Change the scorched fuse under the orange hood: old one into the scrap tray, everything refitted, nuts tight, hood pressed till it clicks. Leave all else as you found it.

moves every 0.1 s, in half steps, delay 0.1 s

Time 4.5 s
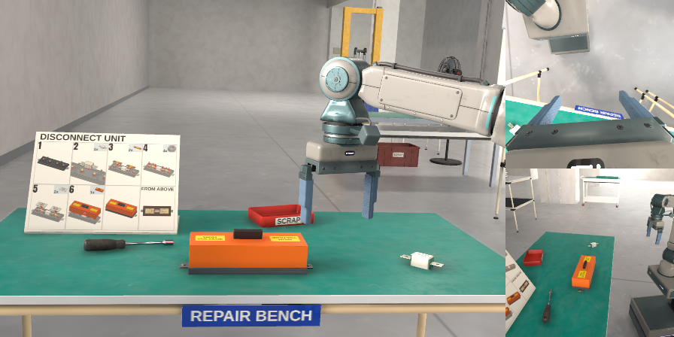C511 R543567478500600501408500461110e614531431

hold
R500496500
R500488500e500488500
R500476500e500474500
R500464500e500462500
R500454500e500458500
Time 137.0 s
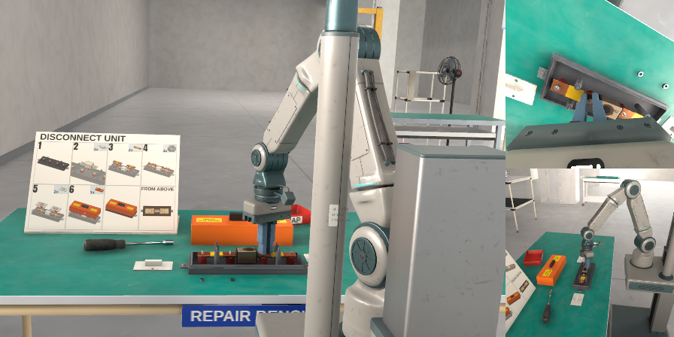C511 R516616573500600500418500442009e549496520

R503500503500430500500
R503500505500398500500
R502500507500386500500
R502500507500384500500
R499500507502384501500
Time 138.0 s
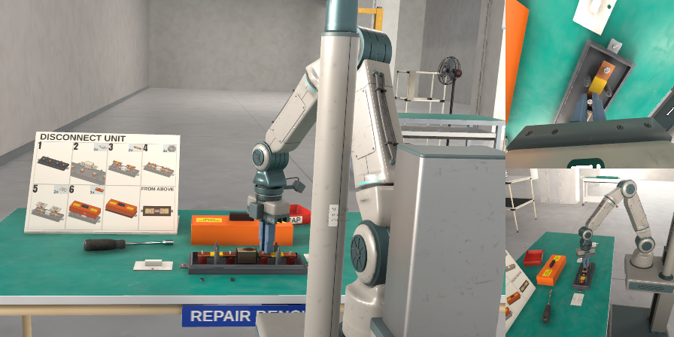C511 R516616576500600500566499425009e556497526

R497500500500454500500
hold
hold
R501500498500500500510
R501500498500500500504
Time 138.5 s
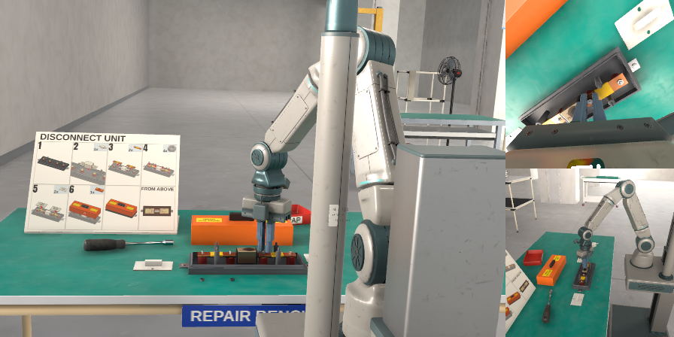C511 R516616576500600500591500458009e558498527

R500500500499508502500
R502500501499544502500
R507500501500586500500
R508498496500606500500
R506500492500610500500
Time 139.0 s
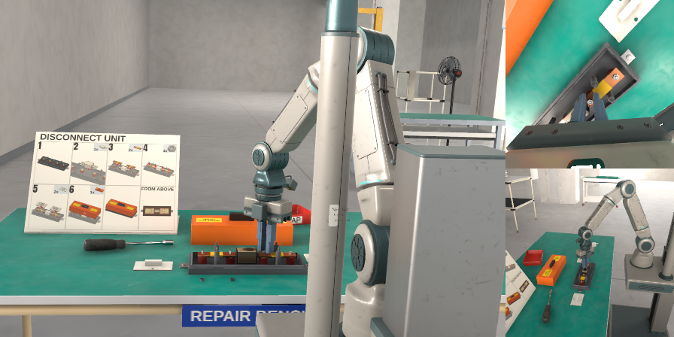C511 R517616576500600500574500433013e557497526

R504500493498612499500
R499500492498612499500
R496500492500610500500
R496500492501610498500
R495500493498610499500
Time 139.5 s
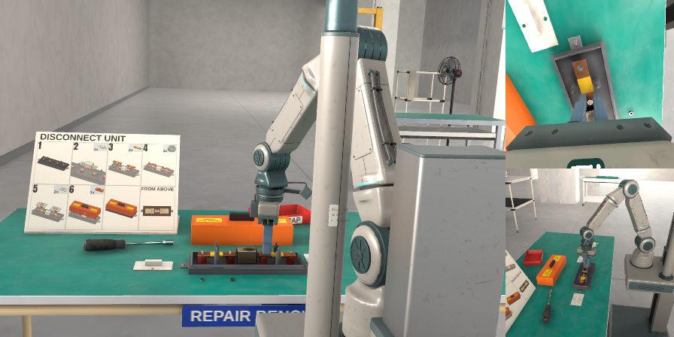C511 R517616574500600500483500401013e552496522

R497500495498606499500
R497500497500576500500
R498498499500542500487
R500500500500518500500
hold
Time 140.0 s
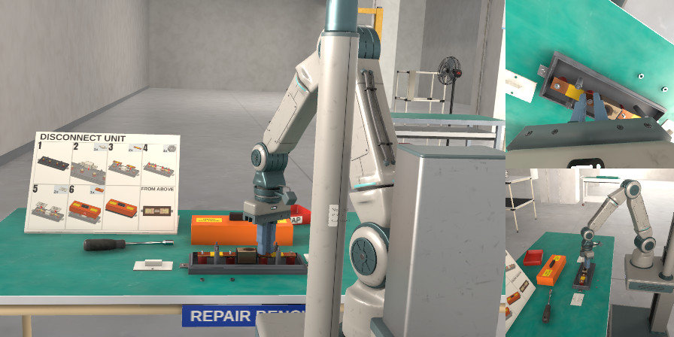C511 R516616573500600500420500440011e549496520

hold
R502500501500492500500
R503500503500452500500
R505500504500410500500
R503500505500388500500
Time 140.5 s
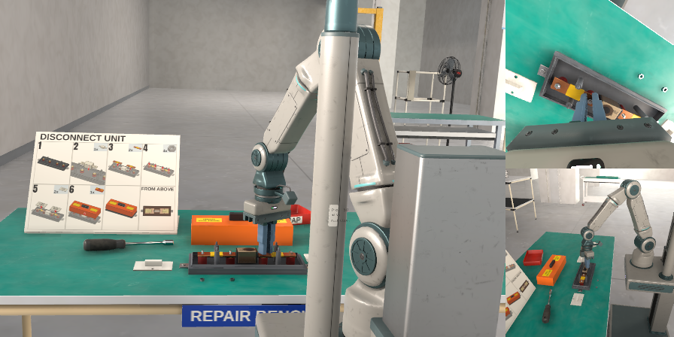C511 R516616573500600500427500432009e549496520

R502500507500386500500
R502500507502384501500
R499500507502384501500
R498500506500384500500
R498500506500384500500
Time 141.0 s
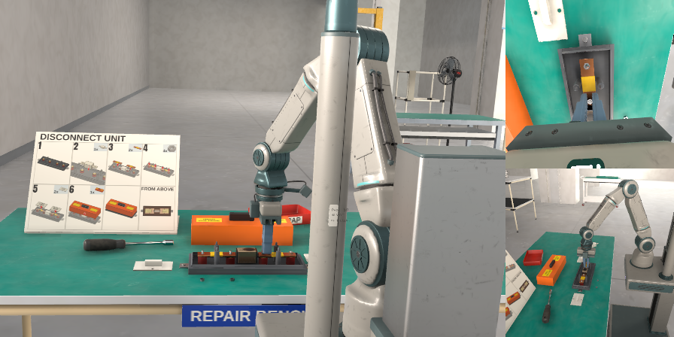C511 R517616575500600500520500402009e554497524

R496500505500384500500
R496500505502392501500
R496500502500432503500
R500500500499474502500
R500500500500496500500
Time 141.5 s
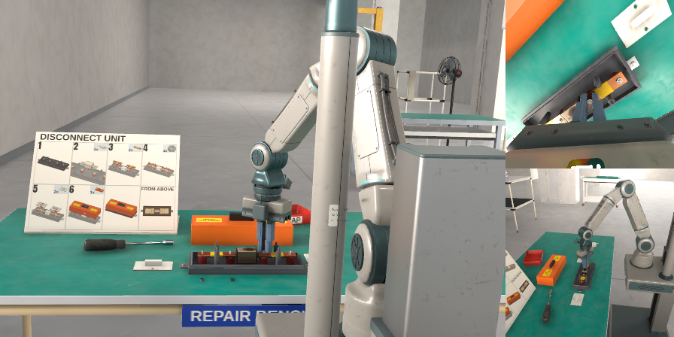C511 R516616576500600500590500457009e558498528

hold
hold
R500500500500500500510
R500500500500500500504
hold
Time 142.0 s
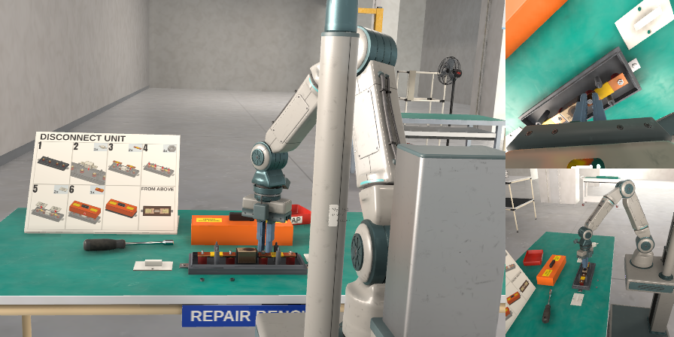C511 R516616576500600500591500459010e559498528

hold
R500500500500508500500
R506500500500544500500
R508500499500584500500
R508498496500606500500
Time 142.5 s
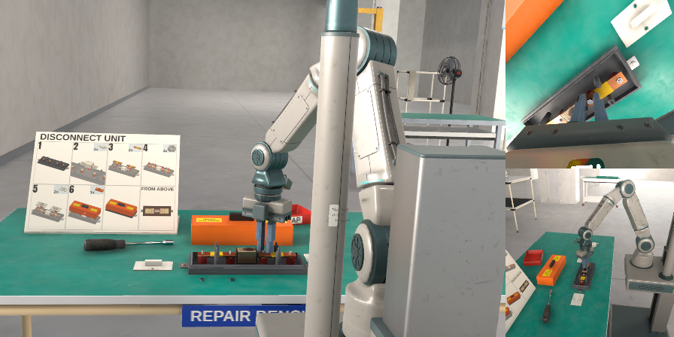C511 R516616576500600500585500448013e558498527

R506500492498612499500
R502500491498612499500
R499500492500610500500
R498500493500610500500
R495500493500612500500
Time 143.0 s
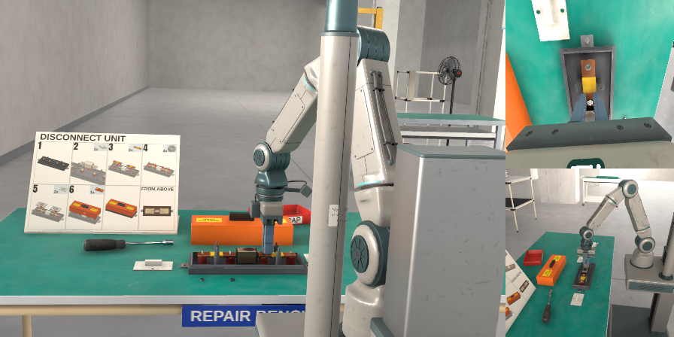C511 R517616574500600500503500400013e554496523

R495500493498612499500
R497500495498604499500
R498498496500576500500
R498500499500542500487
R498500499500518500500
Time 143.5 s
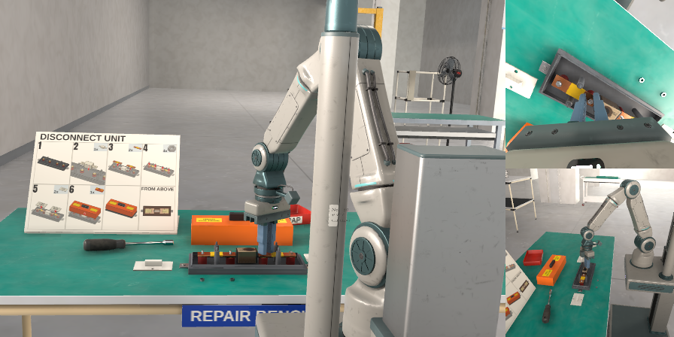C511 R516616573500600500423500436013e549496520

hold
hold
R502500501500490500500
R503500503500452500500
R503500505500412500500
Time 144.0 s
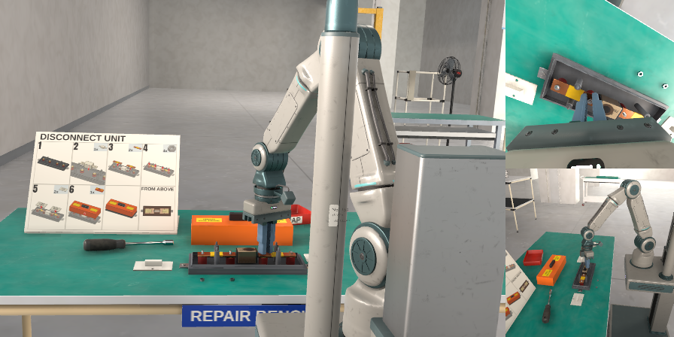C511 R516616573500600500420500441009e549496520

R503500505500390500500
R502500507500384500500e512502510
R501500508500384500500
R499500507502384501500
R498500506500384503500
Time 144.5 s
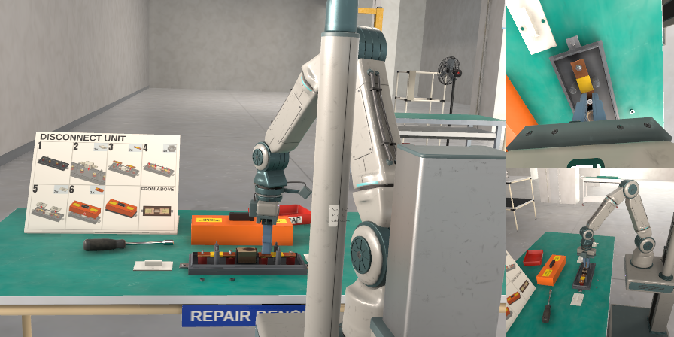C511 R517616574501600500499500400009e553497523

R498500506499384502500
R496500505500384500500
R495500503502392501500
R496500502502432501500
R500500500500474500500
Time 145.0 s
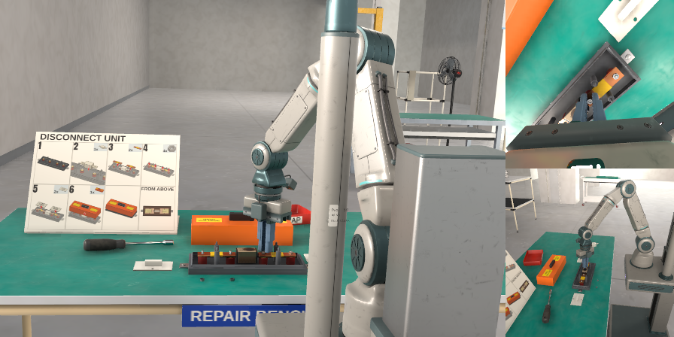C511 R516616576500600500586500448009e558498527

R500500500
hold
R500500500500500500510
R500500500500500500504
R501500498500508500500
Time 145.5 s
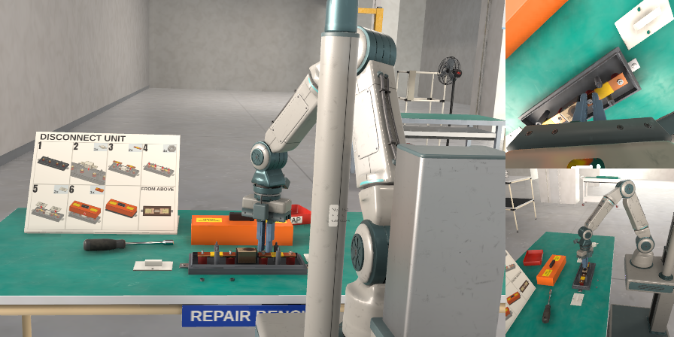C511 R516616576500600500591500459017e558498527

R503500500500546500500
R507500501500586500500
R508500496500606500500
R506500492500610500500
R502500491500610500500
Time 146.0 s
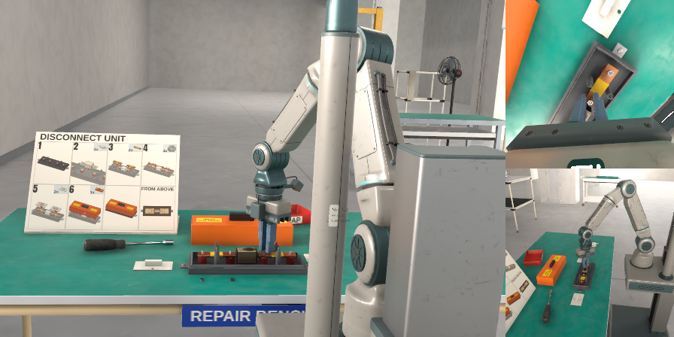C511 R517616576500600500559500419013e556497525

R499500492500610500500
R496500492500610500500
R495500493498612499500
R495500493498612499500
R497500495500604500500
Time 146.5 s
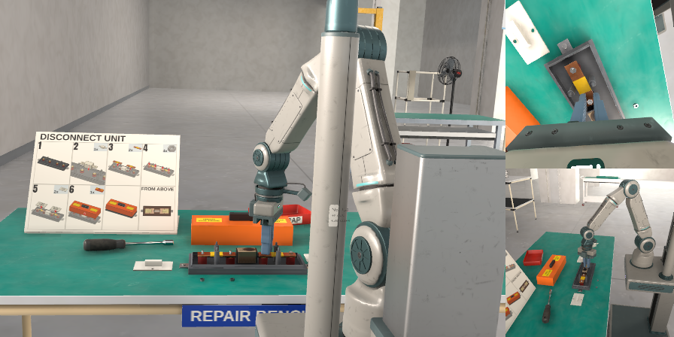C511 R517616574500600500464500407013e551496521

R498498496500576500500
R498498499500544500487
R500500500500518500500
hold
hold
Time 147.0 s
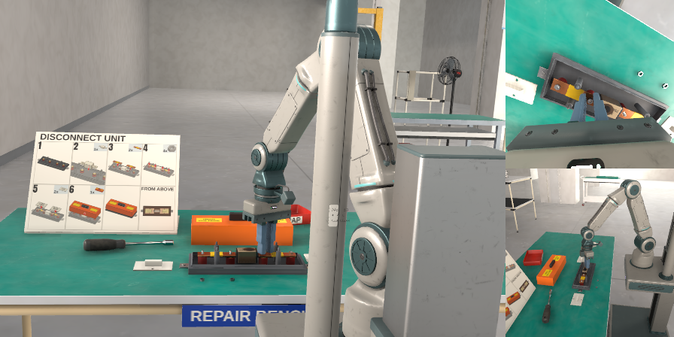C511 R516616573500600500418500442013e549496519

hold
hold
R502500501500492500500
R503500503500454500500
R503500505500412500500
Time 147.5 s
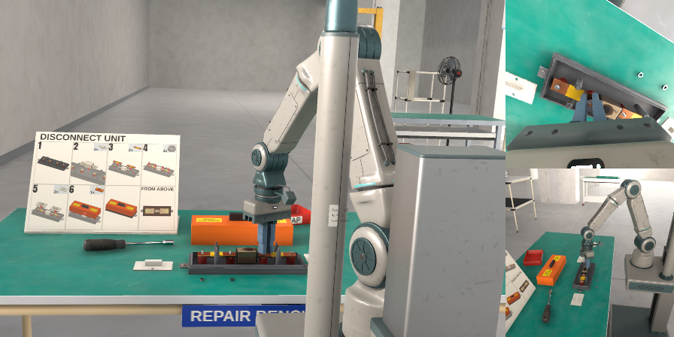C511 R516616573500600500422500438009e549496519

R503500505500388500500
R502500507500384500500
R499500507500384500500
R499500507502384501500
R498500506502384501500e511502512
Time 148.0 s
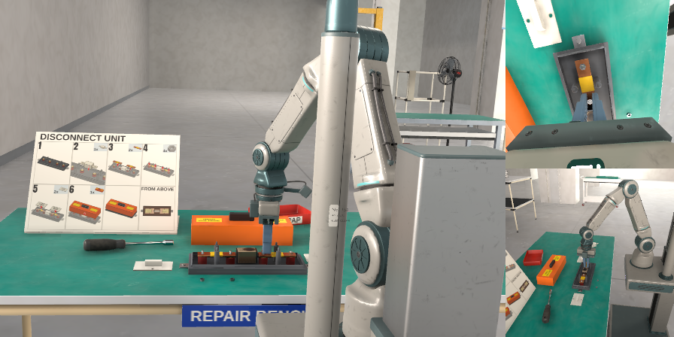C511 R517616575501600500510500400009e553497523

R498500506502384501500
R496500505500384500500
R495500503500392500500
R496500502500432500500
R500500500499474502500
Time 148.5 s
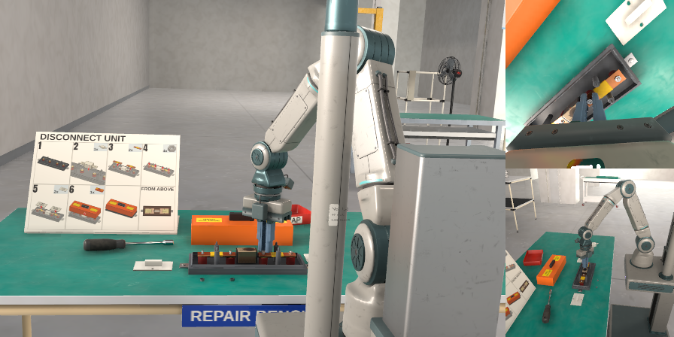C511 R516616576501600500589500454009e557498527

R500500500
R500500500500500500500
hold
hold
R500500500500500500510
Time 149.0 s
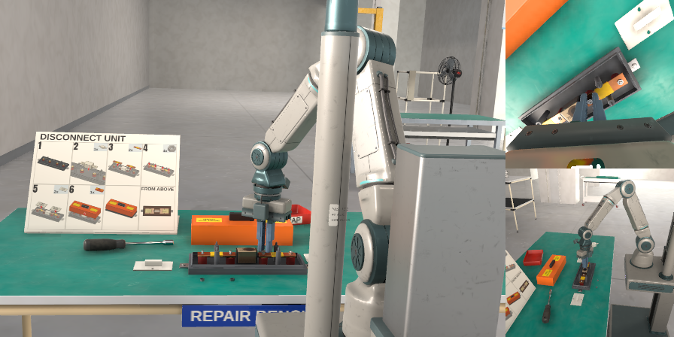C511 R516616576500600500591500458009e558498527

R500500500500500500504
hold
hold
hold
hold
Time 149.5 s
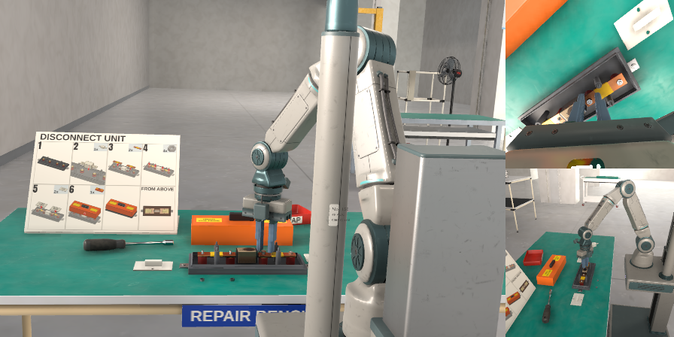C511 R516616576500600500591500458013e558498527

R500500500500508500500
R504500498500544500500
R507500498500586500500
R508500496500606500500
R508500494500610500500
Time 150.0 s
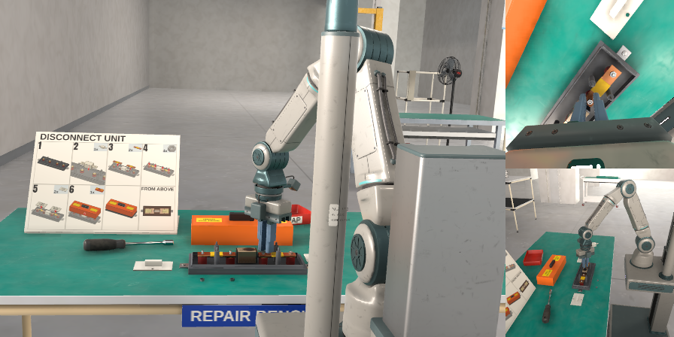C511 R517616576500600500567500426013e556497526

R504498493500610500500
R499498492500612500500
R496500492498612499500
R495500493498610499500
R495500493500610500500
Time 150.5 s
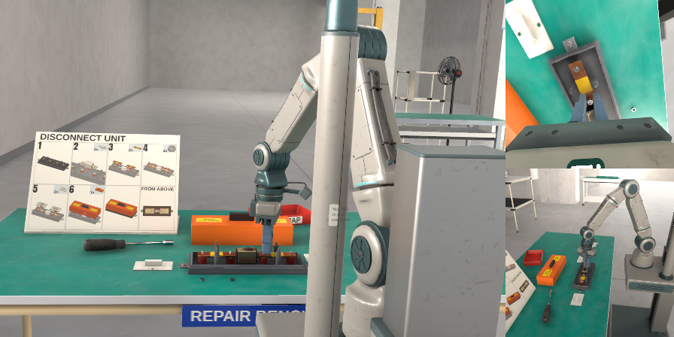C511 R517616574500600500473500404013e552496522

R497500495500606500500
R498500496500576500500
R498500499500542500487
R500500500500518500500
hold
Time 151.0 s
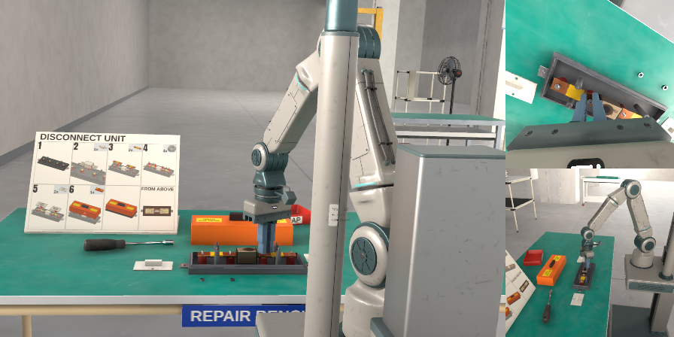C511 R516616573500600500419500442009e549496519

hold
R502500501500492500500
R503500503500452500500
R505500504500410500500
R503500505500388500500
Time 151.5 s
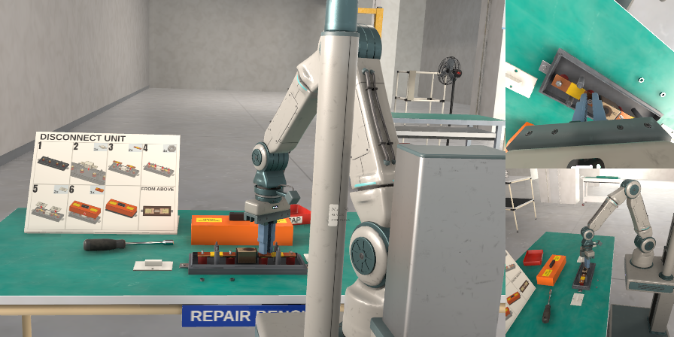C511 R516616573500600500433500426009e549496520

R502500507500386500500
R502500507500384500500
R499500507502384501500
R498500506502384501500
R498500506502384501500
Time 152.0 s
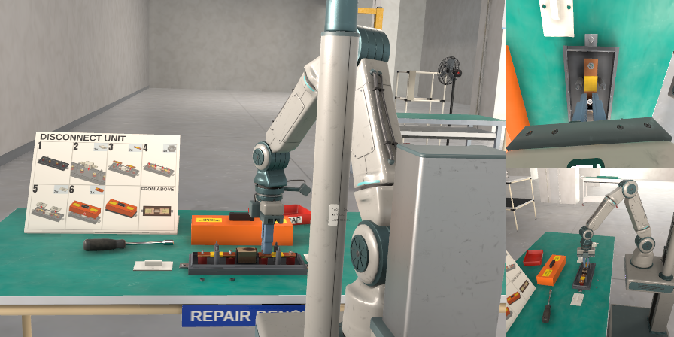C511 R517616575500600500530500405009e554497524

R496500505502384501500e514504512
R496500505502392501500
R497500503500432500500
R499500502500474500500
R500500500
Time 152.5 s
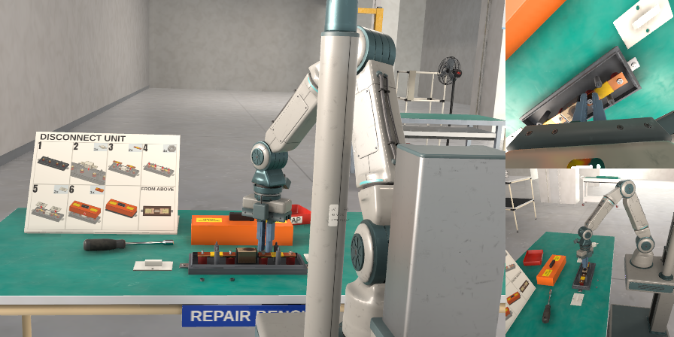C511 R516616576500600500591500458009e558498527

hold
R500500500500500500510
R500500500500500500504
R500500500500508500500
R503500500500544500500
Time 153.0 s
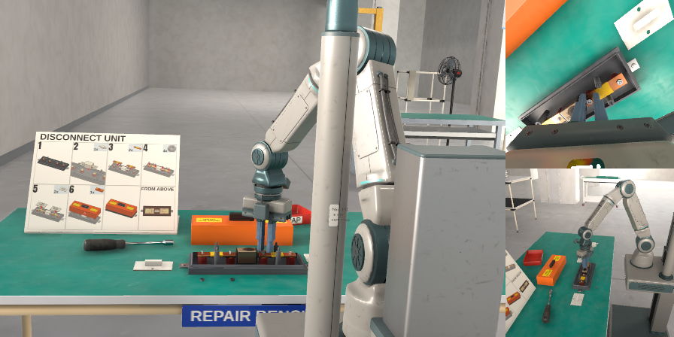C511 R516616576500600500591500458013e558498527

R507498498500586500500
R508498496500608500500
R505500494500610500500
R504500493500610500500
R501500490498610499500
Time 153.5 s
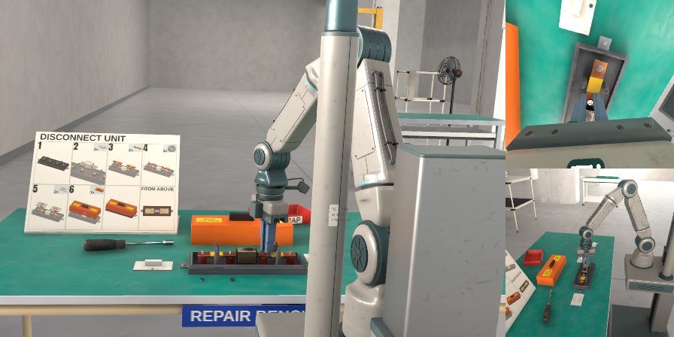C511 R517616575500600500533500406013e555497524

R496500492498612499500
R495500493498612499500
R497500495500610500500
R497500495500604500500
R497500497500576500500
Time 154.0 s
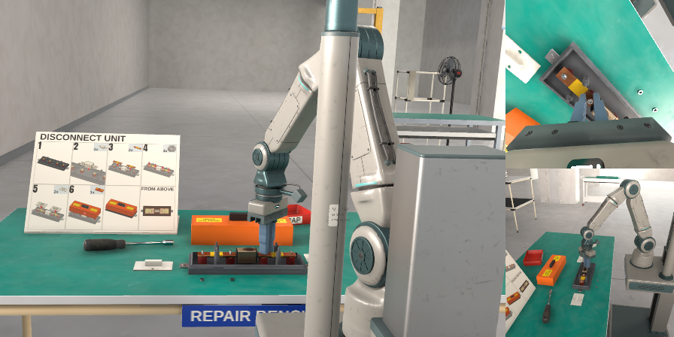C511 R516616573500600500438500421013e550496520

R498500499500542500487
R501500498500518500500
hold
hold
R501500498498492499500
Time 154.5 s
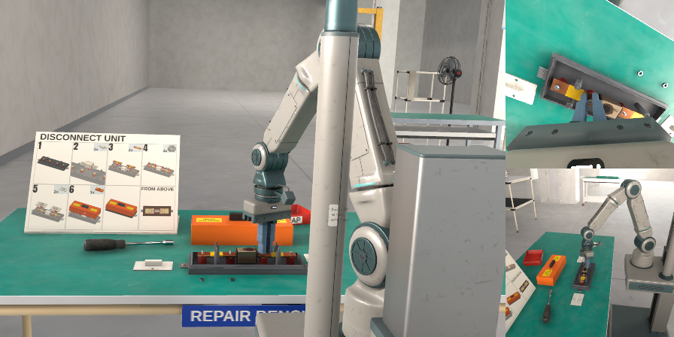C511 R516616573500600500418500442009e549496519

R503500503498452499500
R505500504500410500500
R503500505500388500500
R503500505500386500500
R502500507500384500500
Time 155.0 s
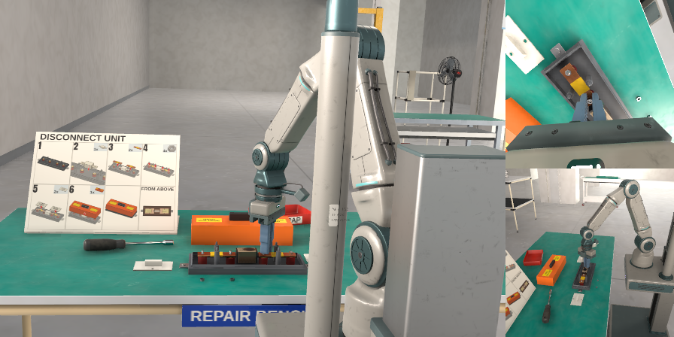C511 R517616574500600500469500405009e551496521

R499500507502384501500
R499500507502384501500
R498500506502384501500
R496500505500384500500
R496500505500392500500e511504512
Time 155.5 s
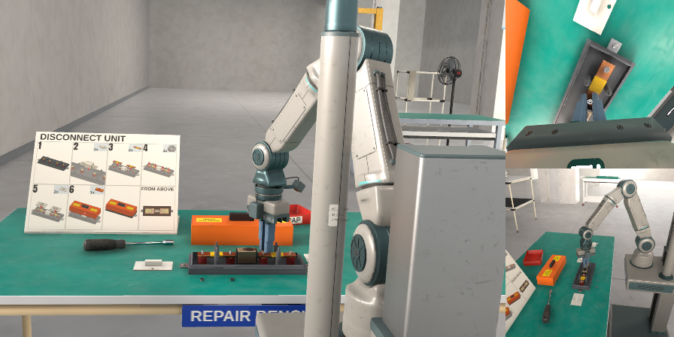C511 R516616576500600500567500426009e556497525

R497500503502432501500
R499500502502474501500
hold
hold
R500500500500500500510
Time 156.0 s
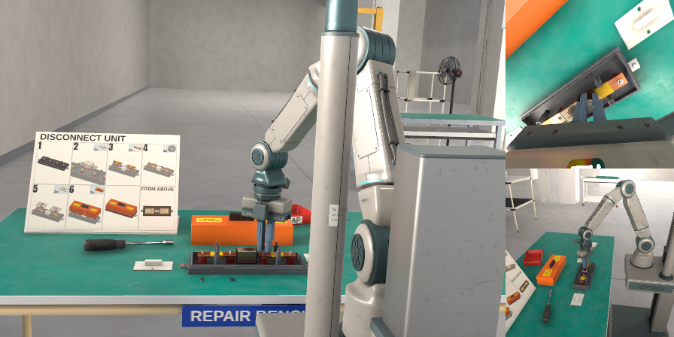C511 R516616576500600500591500458009e558498527

R500500500500500500504
R500500500500508500500
R503500500500544500500
R507498498500586500500
R508500496500608500500
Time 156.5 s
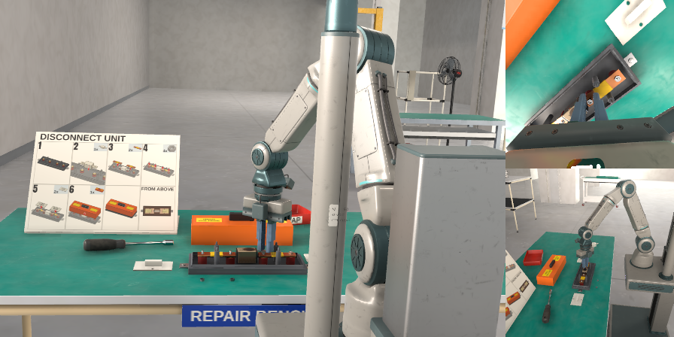C511 R516616576500600500580500440013e557497526

R507500495500610500500
R504500493498610499500
R499498492498610499500
R496500492500612500500
R495500493500612500500
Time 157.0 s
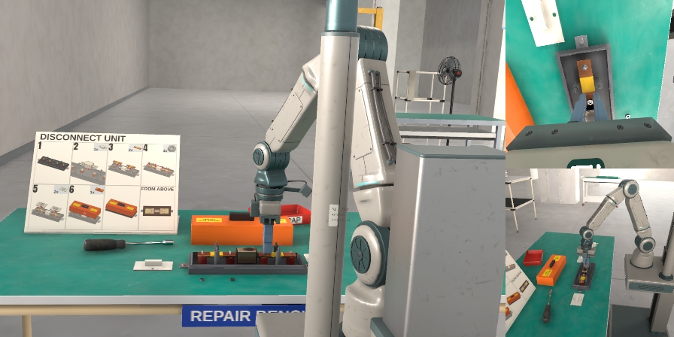C511 R517615574500600500493500400013e553496522

R497500495500610500500
R497500495500604500500
R498500496500576500500
R498500499500544500487
R500500500
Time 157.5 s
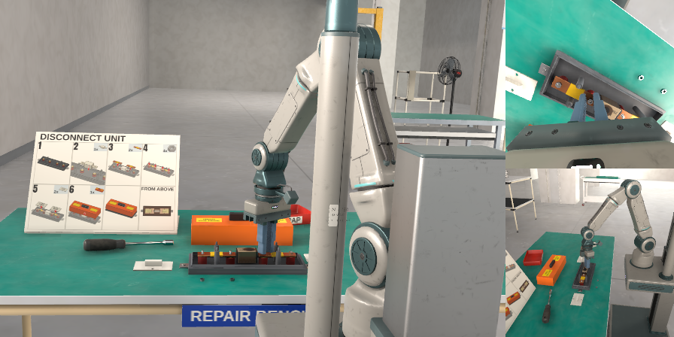C511 R516615573500600500421500439013e549496519

R500500500500504500500
hold
R500500500500492500500
R503500503500454500500
R505500504500412500500
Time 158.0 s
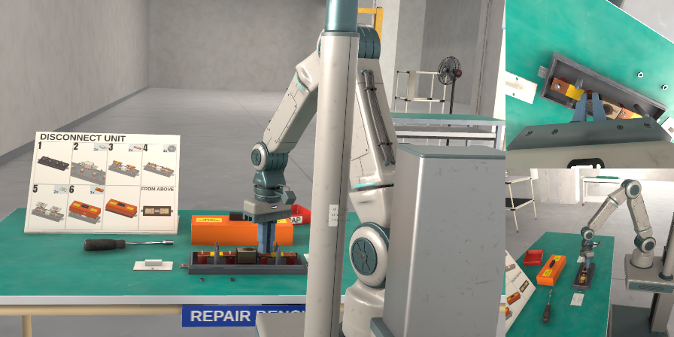C511 R516615573500600500422500438009e549496519

R503500505500388500500
R502500507500384500500
R499500507500384500500
R499500507500384500500
R498500506502384501500
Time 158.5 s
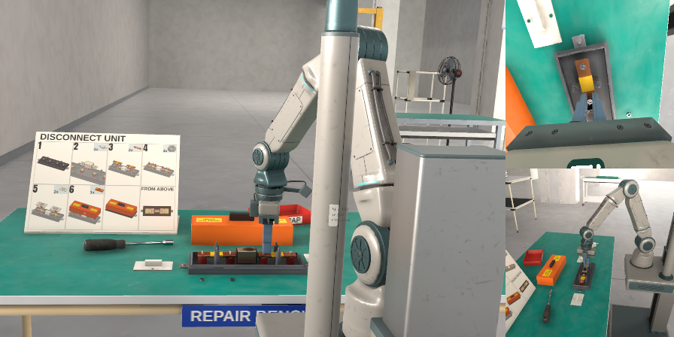C511 R517615575500600500510500400009e553496523

R498500506502384501500
R496500505500384500500
R495500503500392500500
R496500502499432502500
R498500499499474502500
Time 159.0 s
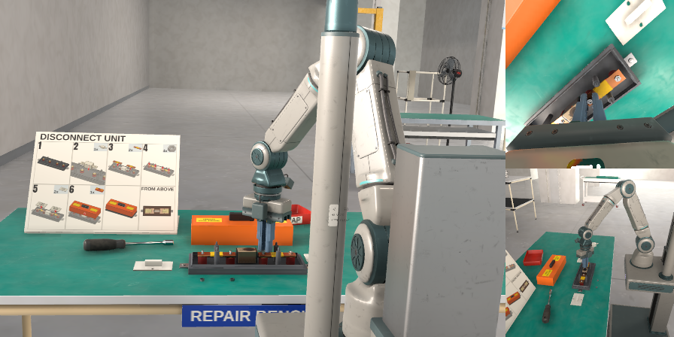C511 R516615576501600500589500454009e558498527

R500500500
hold
R500500500500500500510
R500500500500500500504
hold
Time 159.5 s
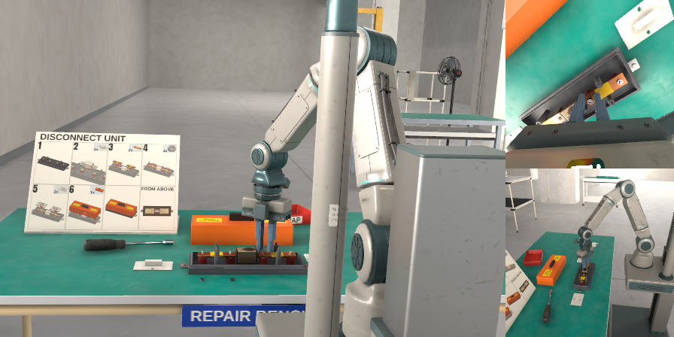C511 R516615576500600500591500459018e558498528

hold
R500498500500508500500
R504498498500546500500
R508500499500586500500
R508500496500606500500
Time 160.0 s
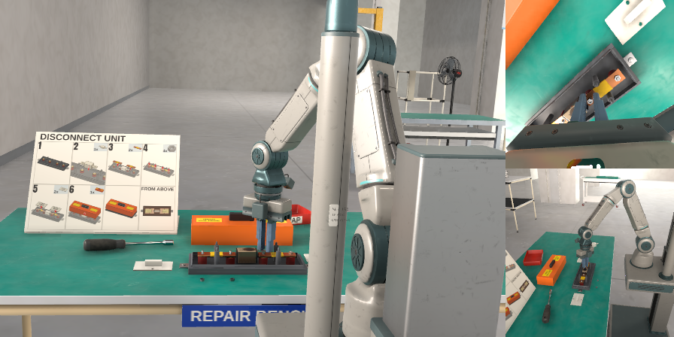C511 R516615576500600500580500440013e558498527

R507500495500610500500
R502500491498610499500
R501500490498610499500
R498500493498612499500
R495500493501612498500
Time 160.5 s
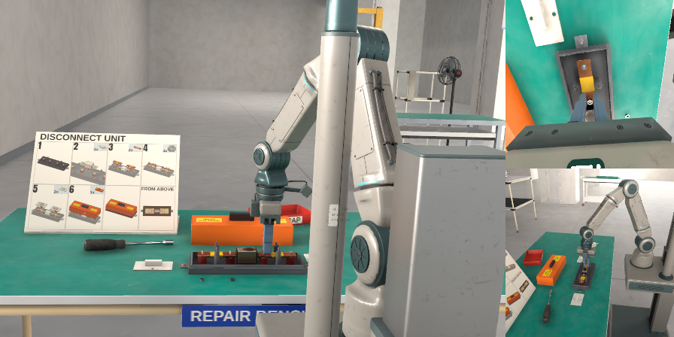C511 R517615574500600500494500400013e554496523

R495500493501610498500
R497500495500604500500
R498500496500576500500
R498500499500544500487
R498500499500518500500
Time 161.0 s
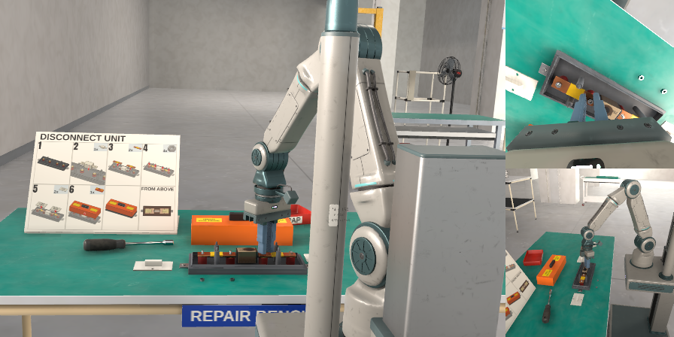C511 R516615573500600500421500438013e549496520

hold
hold
R502500501500492500500
R503500503500458500500
R505500504500422500500
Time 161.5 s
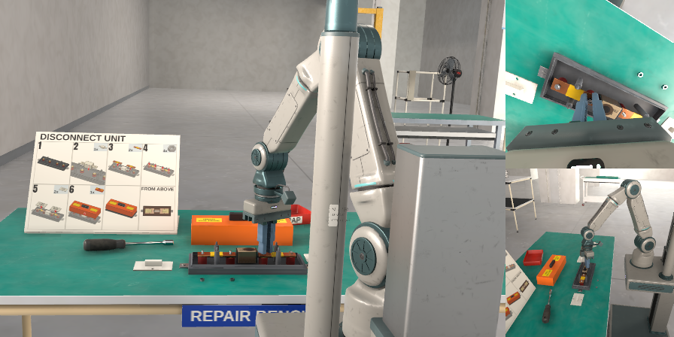C511 R516615573500600500421500438009e549496519

R503500505500402500500
R502500507500398500500e509502508
R500498506500398500500
R500498506500398500500
R499498507502396501500
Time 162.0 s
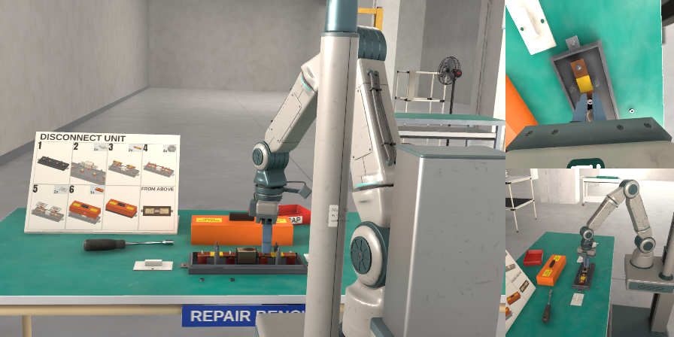C511 R517615574500600500498500400009e552496522

R498498506502404501500
R497496503500438500500
R500496500
hold
hold
